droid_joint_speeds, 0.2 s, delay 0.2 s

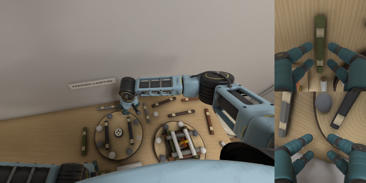R joints 60 20 -93 89 -123 76 140, 428 -31 829, 7 0 -100, -40 92 -3, 25, tips 19 -21 131, 19 20 131, -19 21 131, -19 -21 131. L joints 55 56 -127 139 -157 70 101, 150 179 805, 0 0 -100, 100 -4 0, 26, tips 18 21 131, 19 -21 131, -19 -21 131, -19 21 131. Torso joints 775. Base. Camera 121 -14 1463, 54 -11 -84, -19 -98 0

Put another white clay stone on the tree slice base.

[-0.10, -0.09, 0.03, -0.37, -0.01, -0.16, 0.03, 0.77, 0.000, 0.000, 0.000, 0.000, 0.000, 0.000, 0.000, 0.000, 0.000, 0.000, 0.000, 0.000, 0.00, 0.00, 0.00, 0.00, -0.01, 0.00, 0.00, 0.77, 0.000, 0.000, 0.000, 0.000, 0.000, 0.000, 0.000, 0.000, 0.000, 0.000, 0.000, 0.000, 0.000, 0.000, 0.000, 0.00]
